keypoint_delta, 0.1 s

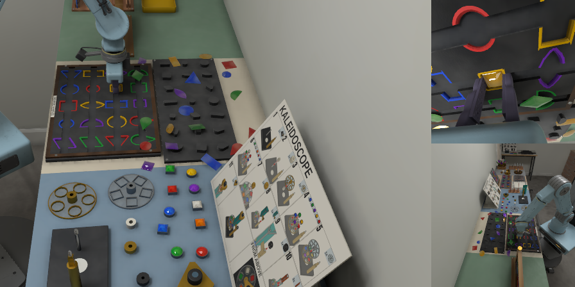R -220 850 1157, -1 100 1, -16 -1 99, 25. Base. Camera 1672, 6 68 73, 100 -8 0

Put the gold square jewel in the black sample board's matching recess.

R500499500502499485498499515
